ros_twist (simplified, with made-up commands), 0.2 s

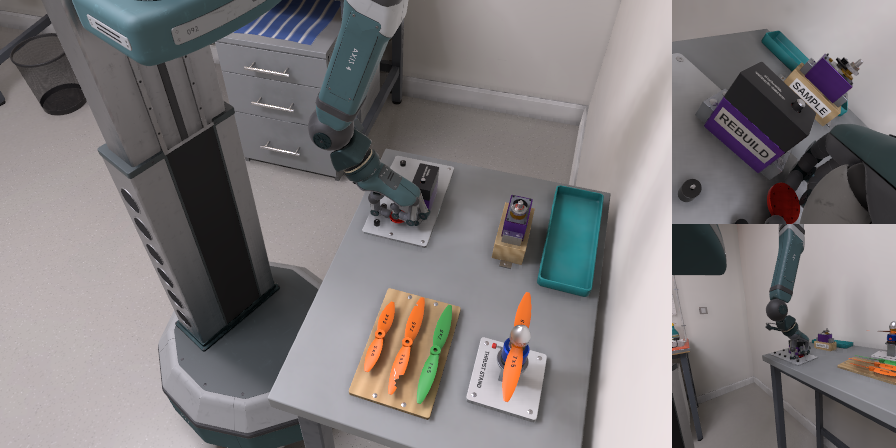R 398 149 5, 0 0 -100, 93 36 0, 15, tips 17 25 106, 17 67 108, 6 43 70. Base. Camera 869 -433 844, -49 45 -75, 72 69 -6

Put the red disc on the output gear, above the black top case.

twist: {linear: {x: 0.000, y: 0.001, z: 0.063}, angular: {x: 0.00, y: 0.00, z: 0.00}}
gripper: {position: 0.000}
thumb: {thumb_x: 0.000, thumb_y: 0.000, thumb_z: 0.000}
index: {index_x: 0.000, index_y: -0.006, index_z: -0.004}
middle: {middle_x: 0.000, middle_y: 0.000, middle_z: -0.008}
cmd_vel: {linear: {x: 0.000, y: 0.000}, angular: {z: 0.00}}
